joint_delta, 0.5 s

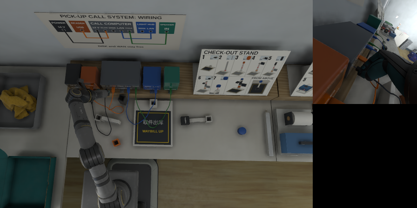R joints -14 45 14 70 -54 75 142, 600 89 137, 36 -1 -93, -2 -100 0, 1, tips 14 29 104, 14 47 105, 6 38 53. Torso joints 519. Base. Camera 272 -198 1314, 22 0 -98, 2 -100 0

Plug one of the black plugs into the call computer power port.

R497508500484501506494499t500507499i500493498m500500500 B500500500
